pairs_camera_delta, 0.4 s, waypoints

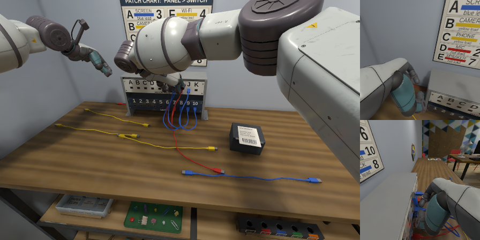R -27 -134 697, 18 42 89, 96 13 -25, 2, tips 22 40 134, 27 68 137, 9 55 78. L -324 -217 684, 51 55 66, 42 51 -75, 14, tips 24 -34 133, 26 -82 135, 9 -54 93. Base. Head -5 34. Camera 454, 0 -83 -56

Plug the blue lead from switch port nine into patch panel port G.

R: position x=+2 y=-5 z=+13 rotation rx=+0.1 ry=+0.0 rz=+0.0 grip=-2 thumb thumb_x=+5 thumb_y=+25 thumb_z=-13 index index_x=+5 index_y=-24 index_z=-17 middle middle_x=+0 middle_y=+0 middle_z=+0 | L: position x=+0 y=+1 z=+2 rotation rx=-0.1 ry=+0.0 rz=+0.0 grip=-1 thumb thumb_x=+0 thumb_y=+0 thumb_z=+0 index index_x=-1 index_y=+0 index_z=-1 middle middle_x=+0 middle_y=+0 middle_z=-1 | base forward=+0 left=+0 turn_left=+0.0 | head pan=+0.1 tilt=+0.0
